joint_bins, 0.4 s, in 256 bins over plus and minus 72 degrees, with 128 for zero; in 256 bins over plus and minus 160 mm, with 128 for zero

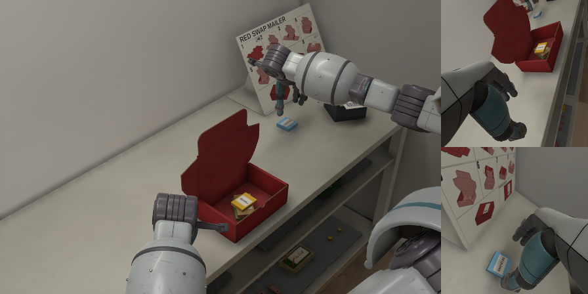R joints 87 34 -51 56 21 -98 96, 902 -509 91, 0 0 -100, 4 -100 0, 78, tips 21 9 154, 30 107 155, 6 107 154. L joints 60 60 -40 122 61 -63 5, 637 221 147, 6 3 -100, -73 68 -3, 60, tips 21 -18 153, 30 -98 155, 6 -99 154. Torso joints 444. Base. Camera -90 835 1154, 56 -57 -60, -71 -70 0

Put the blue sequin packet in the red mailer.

126 126 128 125 126 131 130 150 128 132 128 128 125 128 128 124 128 128 128 128 128 128 128 128 131 128 128 128 128 128 128 128 128 128 128 128 128 128
